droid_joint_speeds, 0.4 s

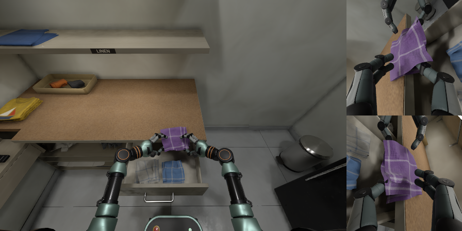R joints -6 0 95 66 -57 -52, 510 -58 818, 54 77 -34, 53 0 85, 44, tips 0 -31 145, 12 30 146, -12 30 146. L joints -6 -1 95 65 -57 -52, 511 51 818, 55 -76 -34, -53 1 -85, 44, tips 0 31 146, 12 -30 147, -12 -30 147. Torso joints 705. Base. Head 0 48. Camera 131 0 1465, 67 0 -74, 0 -100 0

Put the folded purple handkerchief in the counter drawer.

[-0.01, 0.04, 0.00, 0.04, 0.00, 0.00, 0.65, 0.000, 0.000, 0.000, 0.000, 0.000, 0.000, 0.000, 0.000, 0.000, -0.01, 0.04, 0.00, 0.04, 0.00, 0.00, 0.65, 0.000, 0.000, 0.000, 0.000, 0.000, 0.000, 0.000, 0.000, 0.000, 0.000, 0.000, 0.000, 0.000, 0.00, 0.00]
